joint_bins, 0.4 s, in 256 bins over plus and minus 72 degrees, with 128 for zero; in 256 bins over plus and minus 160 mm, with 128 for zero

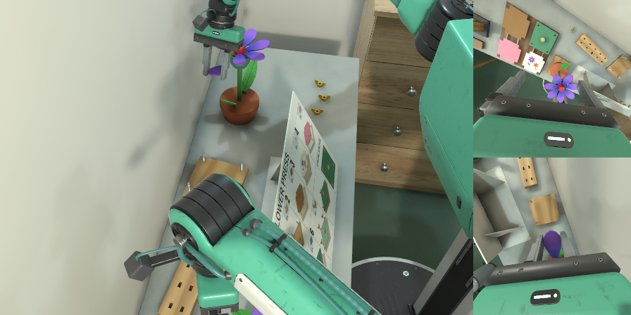R joints 103 78 -106 107 -78 70 145, 542 -416 303, 16 29 -94, 88 -47 1, 34. L joints 113 44 -98 95 107 -97 51, 600 242 463, 0 0 -100, 0 -100 0, 110. Torso joints 724. Base. Camera 614 553 1143, -8 -63 -77, -99 13 0

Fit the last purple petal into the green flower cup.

129 146 133 127 118 131 157 1 128 128 128 128 128 128 128 255 128 128 128 128
